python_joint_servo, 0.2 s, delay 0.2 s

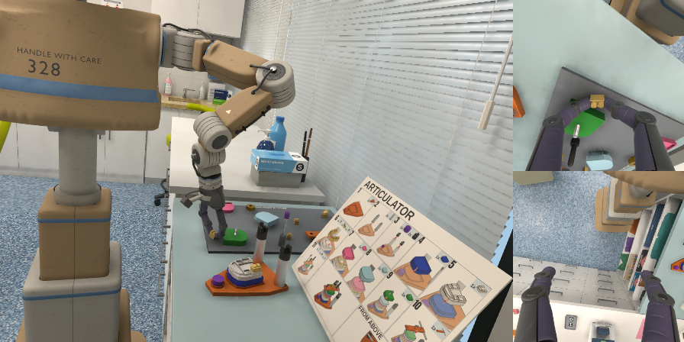R joints 142 28 -98 117 -84 49 88, 285 -197 424, 0 0 -100, 0 100 0, 126, tips 0 -74 146, 0 74 147. L joints 84 43 -130 120 -64 -23 -171, 227 360 27, -8 19 -98, -91 -41 0, 14, tips 0 14 145, 0 -17 146. Torso joints 674. Base. Camera 1106 102 509, -88 36 -30, 33 93 15
right.servo_j([2.484, 0.489, -1.709, 2.045, -1.470, 0.849, 1.544])
right.gripper.move(0.126)
right.move_thumb(0.000, -0.074, 0.146)
right.move_index(0.000, 0.074, 0.147)
left.servo_j([1.467, 0.755, -2.273, 2.088, -1.123, -0.406, -2.982])
left.gripper.move(0.014)
left.move_thumb(0.000, 0.014, 0.145)
left.move_index(0.000, -0.017, 0.146)
torso.move(0.674)
base.move(0.000, 0.000, 0.000)

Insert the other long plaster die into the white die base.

left.servo_j([1.558, 0.751, -2.226, 2.132, -1.200, -0.298, -2.860])
left.gripper.move(0.000)
left.move_thumb(0.000, -0.007, 0.134)
left.move_index(0.000, 0.018, 0.127)
